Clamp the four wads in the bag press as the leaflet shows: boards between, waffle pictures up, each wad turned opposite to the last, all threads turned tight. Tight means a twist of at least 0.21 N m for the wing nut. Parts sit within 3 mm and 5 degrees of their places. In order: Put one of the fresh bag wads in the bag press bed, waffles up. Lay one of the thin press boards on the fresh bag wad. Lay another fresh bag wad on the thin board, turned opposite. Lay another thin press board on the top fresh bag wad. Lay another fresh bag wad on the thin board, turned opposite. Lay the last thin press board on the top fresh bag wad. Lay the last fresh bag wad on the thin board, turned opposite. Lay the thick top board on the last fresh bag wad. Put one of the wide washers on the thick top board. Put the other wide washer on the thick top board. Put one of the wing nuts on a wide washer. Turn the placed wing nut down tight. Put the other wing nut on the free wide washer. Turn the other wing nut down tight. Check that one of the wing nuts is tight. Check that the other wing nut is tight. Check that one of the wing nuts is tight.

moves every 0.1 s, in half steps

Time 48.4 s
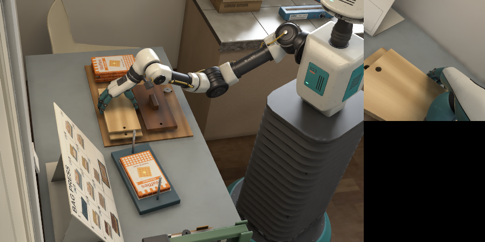C542 R477800594502600501404502472096t516483621i521612621m504610623r487610620l472603603e566786629

R504462500
R503450501
R503440501t498506501i500494502r500498501
R502422499t498505501i500495502m500499500
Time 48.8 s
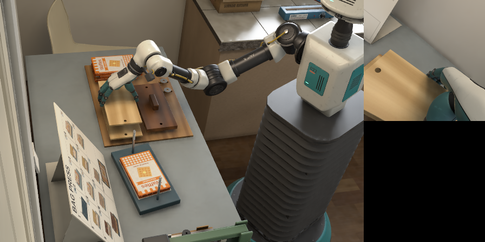C542 R477791594502600500404502472096t515483621i521612621m504610623r488611620l472603603e564783627

R503406498t499504501r500497501
R505394492500498500500t499505501i500493502m500498500r500496501
R509394480m500497501
R522422449500496500500
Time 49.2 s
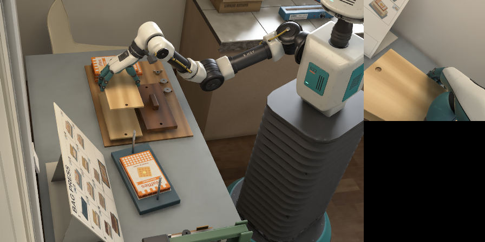C542 R478771592502600500404502471096t516483621i521611621m504610623r487611620l472603603e559773621

R534456418t498507502i500493503
R540482398500494500500
R541492395501494502500
R542496397501492502500t499507502
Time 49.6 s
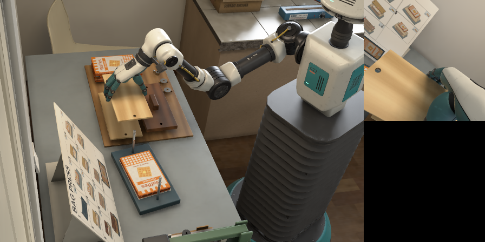C542 R485768572501600501405501468096t515483621i521612621m504610623r487610620l472603603e563770606

R542496397500492500500
R542494397500494500500t499505501i500494502m500498500r500497501
R541496395498494501500t499504501i500495502m500499500
R542496394498494501500
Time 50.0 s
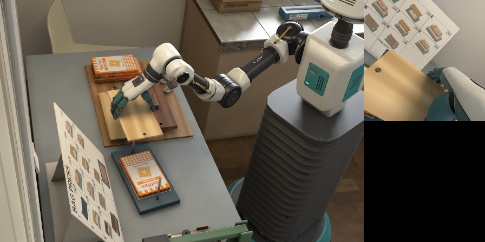C542 R493768551501600501407501463096t515483621i521612621m504610623r487610620l472603603e571767592

R542496394498492501500i499494502m500498500
R542496394499492503500t499505501
R540496398499494503500
R536500410500496500500
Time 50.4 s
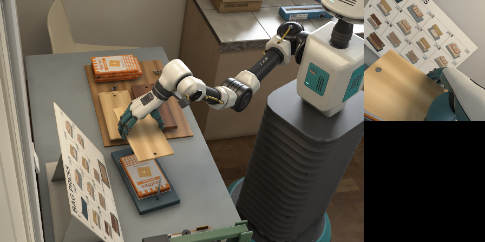C542 R501768530500600500409500459096t516483620i520612621m504610623r487610620l472603603e578761581

R531506424500496500500t498506502i500493503
R522518449498496501500
R516526469t498507502
R508520486t499507502i500494502
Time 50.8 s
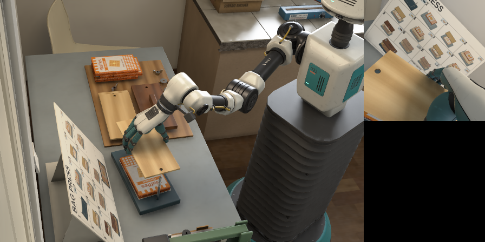C542 R505773520500600500410500457096t515482620i521611621m504610623r487610620l472603603e582758576

Rt500506502
Rt500505501i500495502
hold
hold
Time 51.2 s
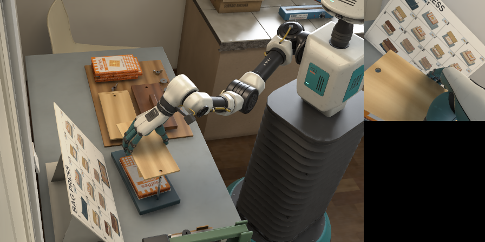C542 R505773520500600500410500457096t516483620i521612621m504610623r487610620l472603603e583759576

Rt498505501i500493502
Rt498506502
R503504501502500499500m501497501
R503514501501500497500t498507502
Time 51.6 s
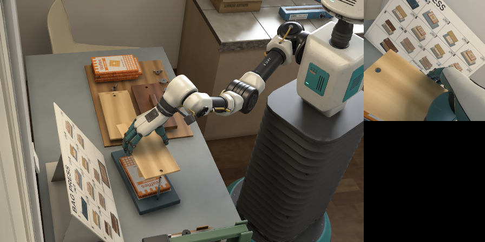C542 R505774520501600500410501457096t515482620i521611621m504609623r487610620l472603603e583759576

R504518500501500497500m500498501
R504514500
R503510498
R502508499
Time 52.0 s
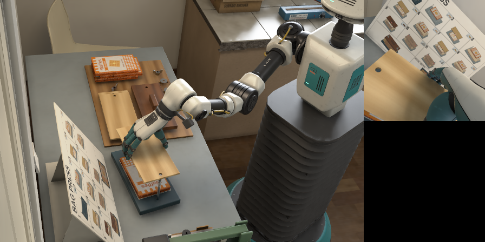C542 R505778519502600501410502457096t515483621i521611621m504610623r487611620l472603603e583760576

R503508501
R503506501
R503506501t499506501r501496501
R504504500
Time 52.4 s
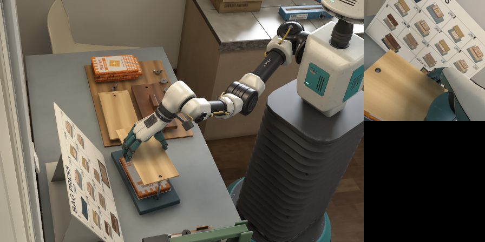C542 R505780520502600500410502457096t515483621i521611621m504610624r488611620l472603603e583761577

R504504500t499505501
Rt499506502i500493503
Rr500497501
hold
R503496501499500498500i499494502
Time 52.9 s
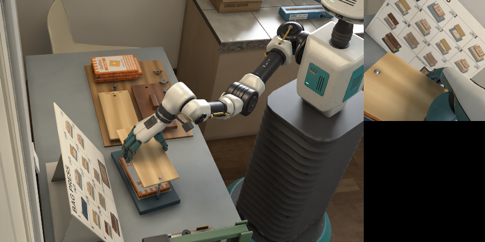C542 R505781519502600500410502457096t515482621i521611621m504610624r488610620l472603603e583762577

Rt499505501i499495502
R503494501500500500500m500499500
R503492501t499503501i500496502r500498501
R503484501
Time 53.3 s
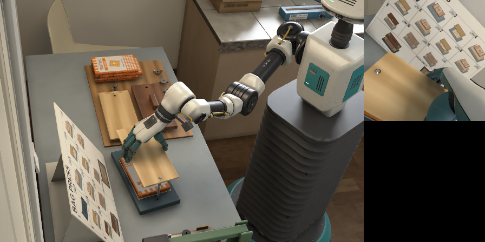C542 R505780519502600500410502457096t515482620i521612621m504610623r487610620l472603603e583762577

R503478501r500497501
R504476500i500496501
R504482500t500503501m500500499r500498501
Ri500497501r500499500
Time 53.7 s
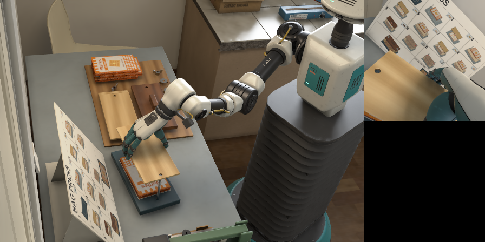C542 R505777519502600500410502457096t515482620i521611621m504610623r487610620l472603603e583760576

R503494501
Rt499506502i500495502m500499501r500498501
R503494501t499507502i500494502m500498501r500498501
hold
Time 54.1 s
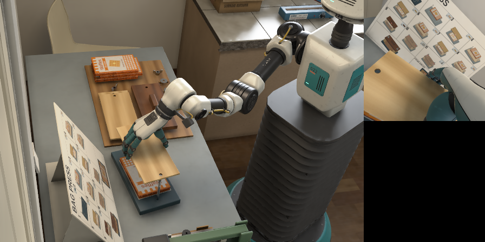C542 R505777519502600500410502457096t515482620i521611621m504610623r487610620l472603603e582760576

R503496501497500499500t499506502i500496502r500497501
R503498501
R501504502497500499500i500495502
R503506501t499505501i500496501m500499500
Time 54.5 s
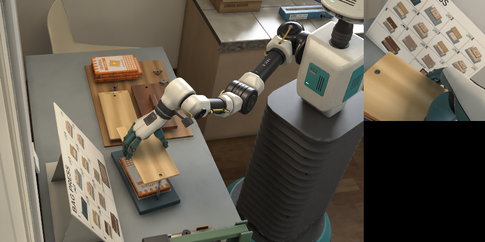C542 R505778520503600499410502457096t515482620i521611622m504610623r487610620l472603603e582760577

R503508501t499504501
R504506500t499503501i500497501
R504506500t499505501i500495502r501497501
R503504501t499508502i500494502m500498500
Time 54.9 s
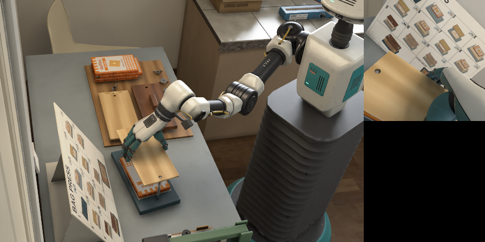C542 R505780519503600499410502457096t515482620i521611621m504610623r487610620l472603603e583762577

R503502501m500498501
hold
Rm500497501r500496501
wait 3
R503488501
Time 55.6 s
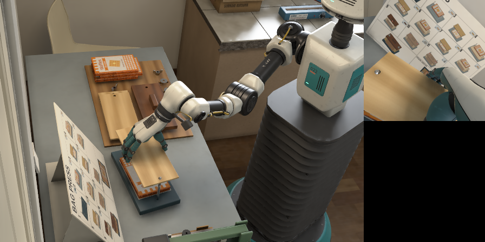C542 R505780520503600499410502457096t516483621i521611621m504610623r488611620l472603603e583762577

R503482501
R503476501500502500500t499505501
R503476501
hold
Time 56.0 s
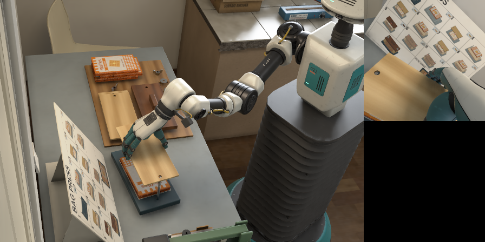C542 R505777520503600499410502457096t515483621i521611621m504610623r488610620l472603603e582760577

hold
R503494501
R503494501
hold
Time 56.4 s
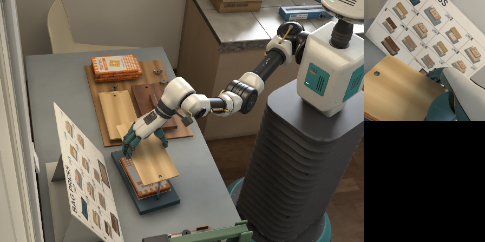C542 R505777520503600499410502457096t515483621i521611621m504610623r488610620l472603603e582760577

R503496501496500500500
R503498501489502497500
R504498502486502497500
R504498502488502496500
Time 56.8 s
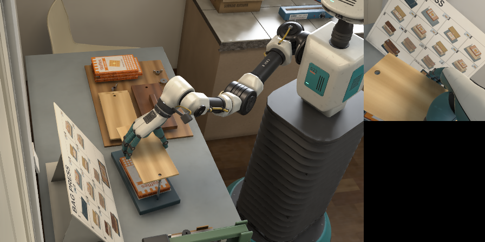C542 R505777520505600492409501458096t516483621i521611621m504610623r487610620l472603603e582762578

R504498502491500496500
R504504502
R504508500
R504508500
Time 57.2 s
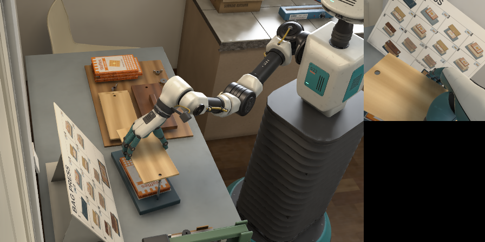C542 R505779520506599489409501458096t516483621i521611621m504610623r487610620l472603603e582764579

R503504498
R503504501
R503504501
Rt498506502i499493503m501497501
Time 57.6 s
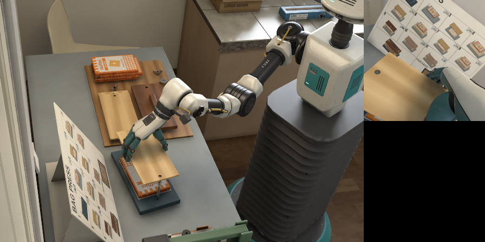C542 R505780520506599489409501458096t516483621i521611621m504610623r487610620l472603603e582765579

hold
hold
Rt499506502i500495502m500498500r500497501
Rt499505501i500497501m500499500
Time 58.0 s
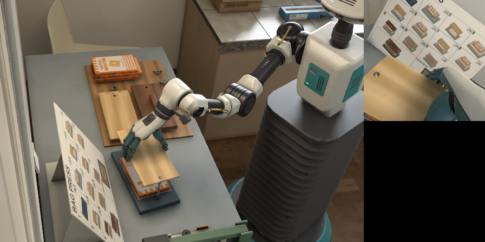C542 R505780520506599489409501458096t515482620i521610622m504609624r487610620l472603603e582765579

Rt500504501i500498501m500500499r500498501
R504500500t500503501
R504508500
R503518501i500496501
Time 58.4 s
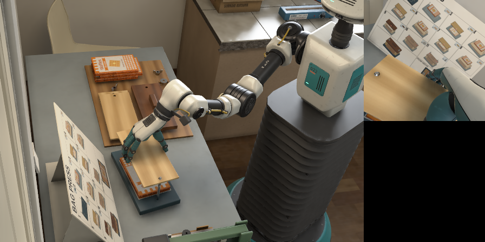C542 R505782520506599489409501458096t516482620i521611622m504611623r487610620l472603603e582766579

R503528501
R503538501i500497501
R503548501t499504501m500498501
R503550501t499507502i500496502r500497501
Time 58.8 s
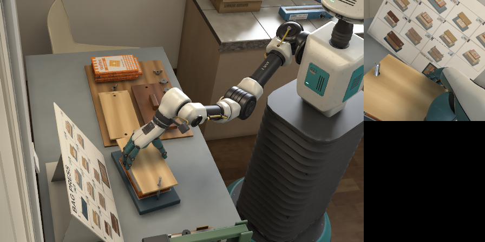C542 R505791520506599489409501458096t515482620i521611621m504611623r487610620l472603603e584770580

R503544501t499506502
R503534501t499505501
R504526500t499504501i500496501
R504518500t499503501i500497501r501497501
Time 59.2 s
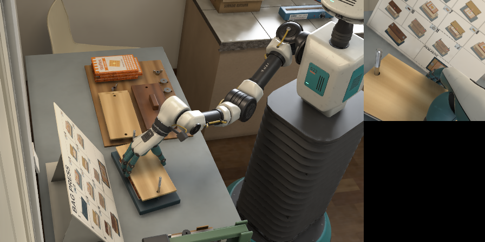C542 R505798520507599489409501458096t515482620i521611622m504611623r487610620l472603603e585774582

R504514500
R502510499t499504501
R502508499t499504501m500499500
R503504501t499503501r500497501
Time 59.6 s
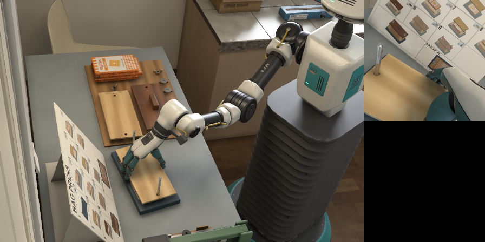C542 R505801519506599489409501458096t515482620i521611622m504611623r488610620l472603603e585775582

hold
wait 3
R503498501t500503500i500498500
hold
R503498501t500503501i500498501
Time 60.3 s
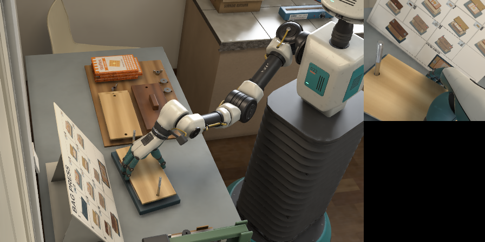C542 R505801520506599489409501458096t516482620i521611621m504610623r487610620l472603603e585775582

Rt499507502i499496502m500498500
Rt499509503i499495503
Ri500494502m500497500r500496501
R503498501t499506502i500495502m500498501r500497501
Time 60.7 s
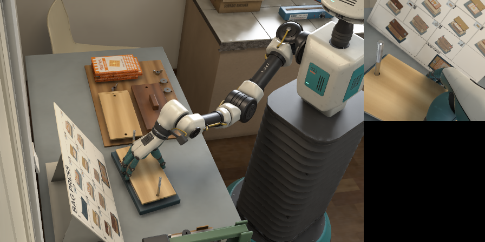C542 R505801520506599489409501458096t516483621i521611622m504610623r487610620l472603603e585775582

Rt500502500i500498500m500499500r500499500
Rt500499499i500501499m500501499r500501499l500501500
Rt500497498i500503498m500503498r500503498l500503498
Rt499495497i500505497m500505497r500505497l500506496
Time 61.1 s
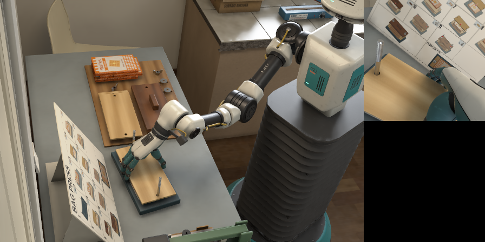C542 R505802520506599489409501458096t516480619i521614620m504613621r487613619l472604603e585775582

Rl500505497
Rt500498499i500503498r500505497l499509493
Ri500500499r500502498
Ri500499500l500504497
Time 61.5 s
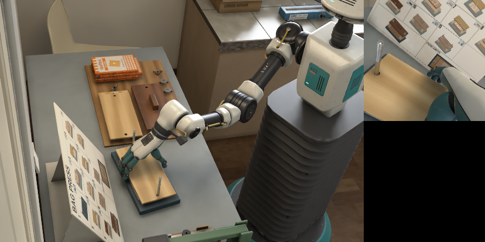C542 R505802520506599489409501458096t515477617i521616618m504616620r487617615l472610598e585775582

Rl500503497
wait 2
Rl499503497
R503494501
R503478501
